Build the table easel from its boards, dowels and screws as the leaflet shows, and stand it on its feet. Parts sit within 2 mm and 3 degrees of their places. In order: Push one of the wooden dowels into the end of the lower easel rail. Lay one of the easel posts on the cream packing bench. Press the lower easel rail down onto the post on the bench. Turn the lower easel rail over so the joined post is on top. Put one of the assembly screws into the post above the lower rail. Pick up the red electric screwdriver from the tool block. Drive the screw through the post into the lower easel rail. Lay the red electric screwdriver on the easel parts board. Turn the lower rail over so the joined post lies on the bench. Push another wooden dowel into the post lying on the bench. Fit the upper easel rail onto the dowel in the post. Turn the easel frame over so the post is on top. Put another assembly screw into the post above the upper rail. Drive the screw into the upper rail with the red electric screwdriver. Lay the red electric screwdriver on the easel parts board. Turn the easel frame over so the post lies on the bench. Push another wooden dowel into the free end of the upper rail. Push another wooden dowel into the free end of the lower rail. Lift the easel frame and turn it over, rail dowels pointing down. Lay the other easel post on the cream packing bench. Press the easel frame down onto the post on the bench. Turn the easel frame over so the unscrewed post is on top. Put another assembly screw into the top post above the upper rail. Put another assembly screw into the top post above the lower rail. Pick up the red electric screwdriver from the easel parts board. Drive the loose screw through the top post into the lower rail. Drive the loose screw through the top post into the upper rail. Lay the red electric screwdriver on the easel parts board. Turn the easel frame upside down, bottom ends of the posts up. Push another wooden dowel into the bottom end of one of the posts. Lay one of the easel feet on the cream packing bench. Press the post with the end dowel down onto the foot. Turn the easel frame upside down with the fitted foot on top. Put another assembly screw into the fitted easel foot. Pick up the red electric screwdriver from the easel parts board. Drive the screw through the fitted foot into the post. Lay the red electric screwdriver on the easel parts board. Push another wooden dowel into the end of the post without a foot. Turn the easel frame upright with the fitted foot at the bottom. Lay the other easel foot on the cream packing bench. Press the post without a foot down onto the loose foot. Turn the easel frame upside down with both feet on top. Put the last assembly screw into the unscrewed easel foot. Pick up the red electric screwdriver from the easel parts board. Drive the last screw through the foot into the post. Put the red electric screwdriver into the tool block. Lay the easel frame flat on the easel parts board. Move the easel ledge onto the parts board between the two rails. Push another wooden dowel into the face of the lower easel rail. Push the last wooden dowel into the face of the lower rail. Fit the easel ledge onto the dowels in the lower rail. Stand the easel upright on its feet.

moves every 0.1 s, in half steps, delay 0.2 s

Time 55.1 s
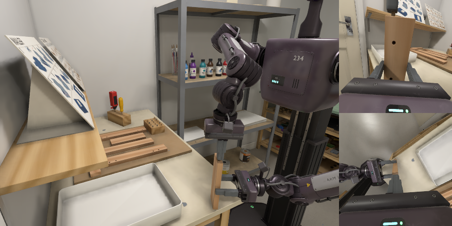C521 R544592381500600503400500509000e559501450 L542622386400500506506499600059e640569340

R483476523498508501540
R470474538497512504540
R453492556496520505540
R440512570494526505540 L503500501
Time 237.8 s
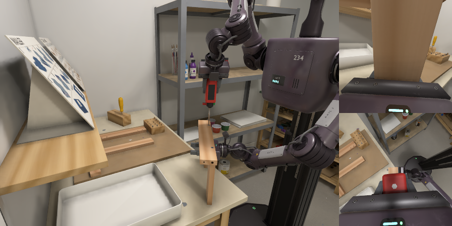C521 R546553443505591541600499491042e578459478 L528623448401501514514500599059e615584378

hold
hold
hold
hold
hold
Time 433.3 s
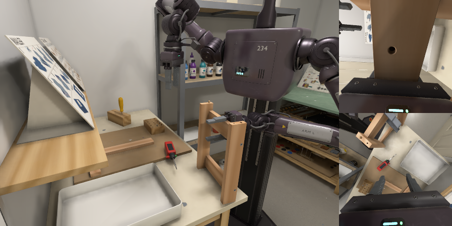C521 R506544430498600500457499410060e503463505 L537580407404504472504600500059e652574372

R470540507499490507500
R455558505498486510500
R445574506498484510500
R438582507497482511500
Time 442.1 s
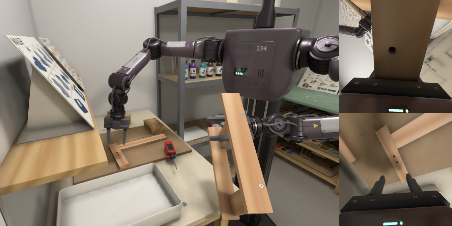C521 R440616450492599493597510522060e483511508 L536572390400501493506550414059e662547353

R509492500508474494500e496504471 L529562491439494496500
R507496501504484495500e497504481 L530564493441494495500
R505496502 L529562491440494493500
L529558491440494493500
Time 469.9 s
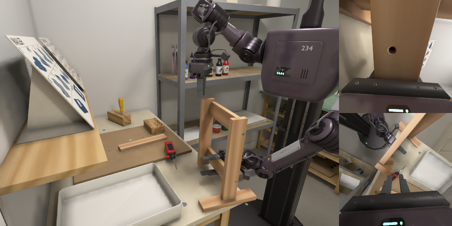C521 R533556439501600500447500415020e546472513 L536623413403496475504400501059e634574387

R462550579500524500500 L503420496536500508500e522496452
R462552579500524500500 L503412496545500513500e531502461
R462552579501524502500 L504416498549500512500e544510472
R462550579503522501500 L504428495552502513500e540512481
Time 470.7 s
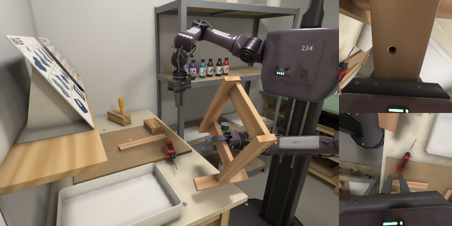C521 R513580473501600500421500439020e547496538 L536595412404496473520423440059e647576375

R462552579500522500500e511552526 L504482495547500512500
R462550579500524500500e511542521 L504478495547500512500
R462550579501524502500e511532517 L504474495549500511500
R461550577501524502500e506522511 L504466495549500511500
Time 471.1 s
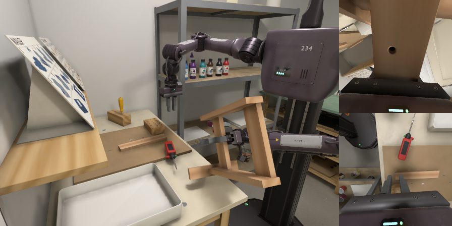C521 R504592491501600500411501454020e550508546 L536592411404496472527458413059e650578375

R461550577501524502500e502516504 L504460495546500510500
R461550577501522502500 L503450496546500510500
R463550576501522502500 L504438495547500512500
R466542568501520502500 L504428495547500512500
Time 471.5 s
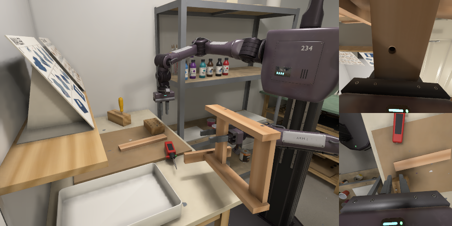C521 R494604508501600500404501471020e551513548 L536585410404498471529501404059e653579375

R472536558501518502500 L504428495549500511500e498498501
R483524541501512502500e489508488 L503436494549500512500e496498505
R492512524501506502500 L504448495549500512500e497502508
R498504510 L504464495549500511500e501506511
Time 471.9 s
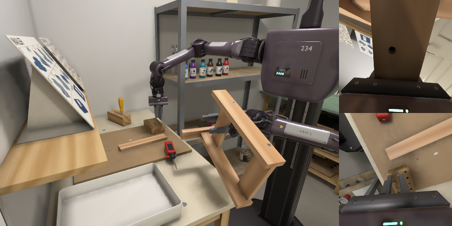C521 R486614522501600500401501485020e549514546 L536571409404499470526543414059e654580376

R501498502 L505476497549500511500e505508513
L505490497549500512500e509508513
R504496500498502501500 L504502495551500512500e512508514
L503516496551500512500
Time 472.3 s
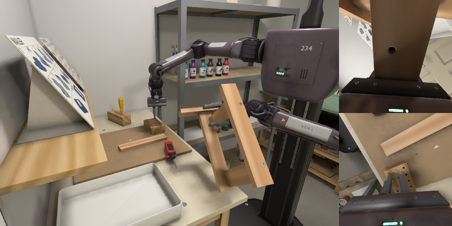C521 R485615524500600500401501486020e549514545 L536564408404500471519577439059e656582379

R504496500500500500500 L504528495550500510500
L505536497548500509500e519508510
R504498498 L505538497542500507500e515506508
L505536497530500505500
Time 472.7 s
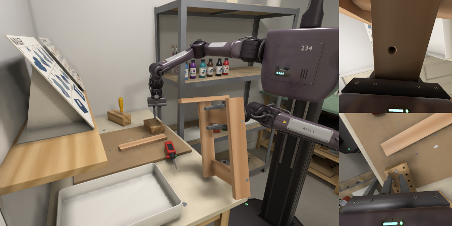C521 R485615524500600500401500487020e549514546 L536569407404501471508597477059e661584382

L505530497520500503500
L504524498512500501500
L504518500
L504510500
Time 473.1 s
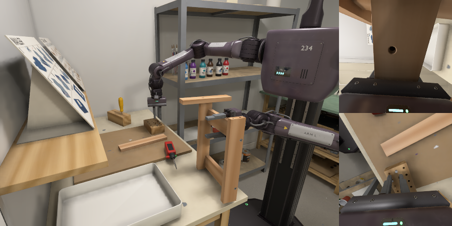C521 R485615524501600500401500487020e549514545 L536578407404502471502600497059e664585384

L505510502
hold
hold
hold
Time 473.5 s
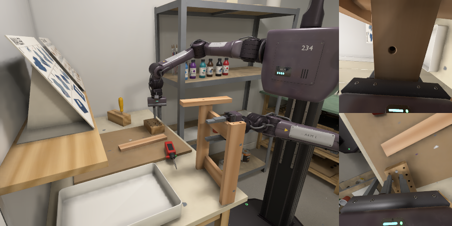C521 R485615524500600500401500487020e549514545 L536579406404502471502600499059e665585384

hold
R503502501
R502508499 L505510506
R500518500 L505512504499498498500
R498528501 L505514504
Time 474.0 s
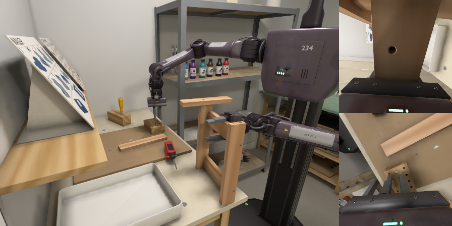C521 R485616524501600500401501487020e549514545 L536579406404502471502600499059e665585384

R498536501 L504514507
R499536498 L503514505
R502530499501500502500
R503522501 L505514506
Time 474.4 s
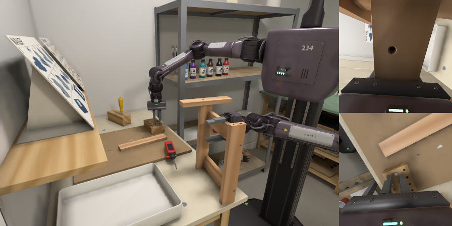C521 R484623524501600500401501487020e546516541 L536580406404503471503600501059e664585385

R503514501
R502508499
hold
hold
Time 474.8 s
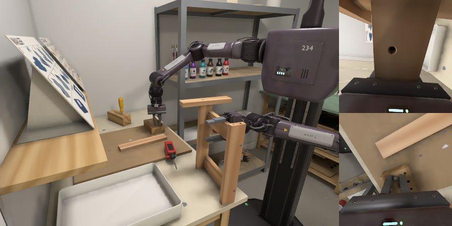C521 R484628524500600500401500487020e545517540 L536580406404503471503600500059e664585385

R503498501500500500480
hold
hold
hold
hold
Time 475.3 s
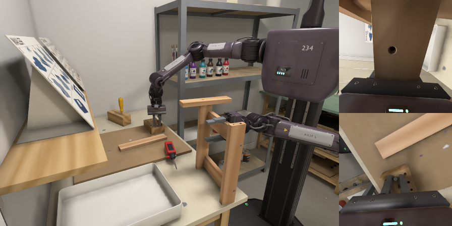C521 R484628524500600500401500487017e545517540 L536580406404503471503600501059e664585385

hold
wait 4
R500496500
hold
hold
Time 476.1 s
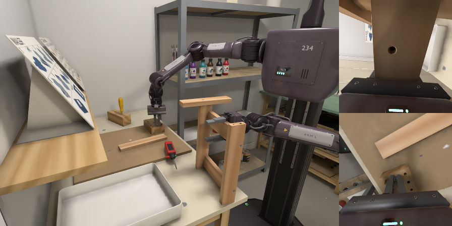C521 R484628524500600500401500487008e545517540 L536580406404503471503600501059e664585385

R502498499
hold
R502496499
R502490499
R502482499
R502466499
R502452499
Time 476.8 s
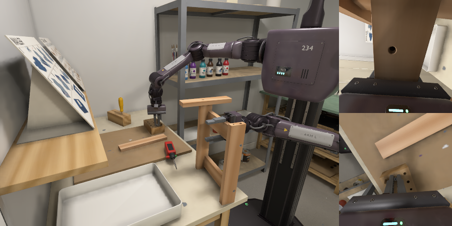C521 R484626524500600500401500487008e545516540 L536580406404503471503600501059e664585385

R504440498
R509434491
R518438475
R530444457
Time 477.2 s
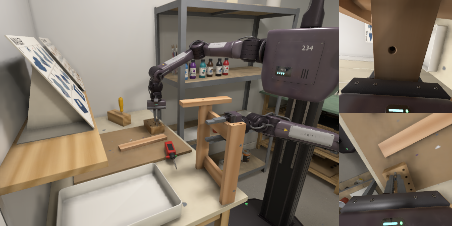C521 R484615523500600500401500487008e549514545 L536580406404503471503600500059e664585385

R538450439
R546454424
R552458418
R551458417
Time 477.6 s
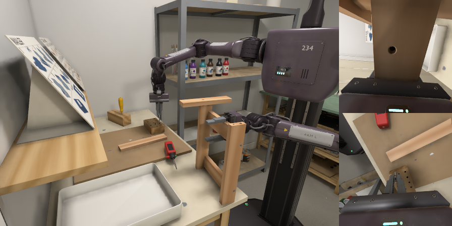C521 R491604512500600500401500487008e552514548 L536580406404503471502600500059e664585385

R550460419
R549460422
R547456426e482470478 Le498502505
R547452426e481450472
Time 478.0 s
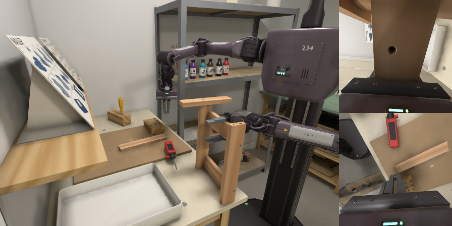C521 R502595494499600501401499487008e550512547 L536580406404503471503600500059e664585385

R545442427e481442467
R545436431e482444466
R543432432e485440463
R543430435e488434456
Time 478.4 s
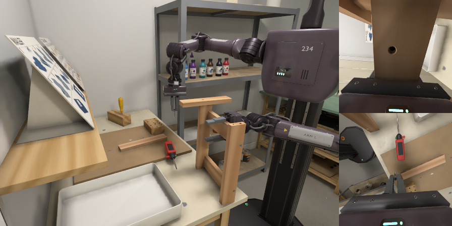C521 R512583478499600501401500487008e547501540 L536580406404503471503600501059e664586385

R541426436e493436456
R541424436e496436454
R541422436e500438453
R541422436e509430448
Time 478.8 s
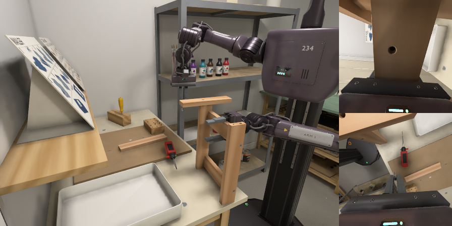C521 R521568464500600501401500487008e546487531 L536580406404503471503600501059e664586385

R541424436e517424446
R540424438e526424446
R537432442e523440449
R535440446e521454453
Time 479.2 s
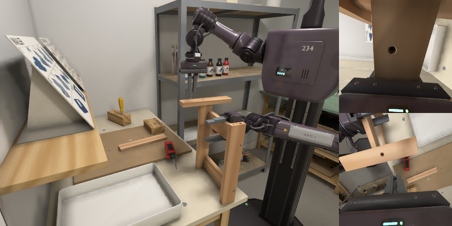C521 R530551450500600501401500487008e550471520 L536580406404503471503600500059e664585385

R527460457e518464461
R519482472e515476472
R510498485e506490486
R504506495e499498494
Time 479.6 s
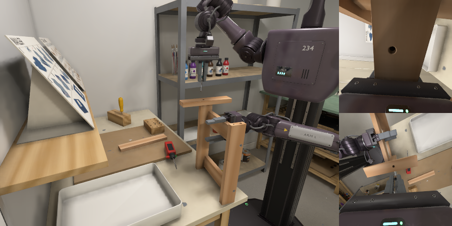C521 R537540439500600501401500487008e554463512 L536579406404502471502600500059e664586385

R503508501
R501504502
hold
hold
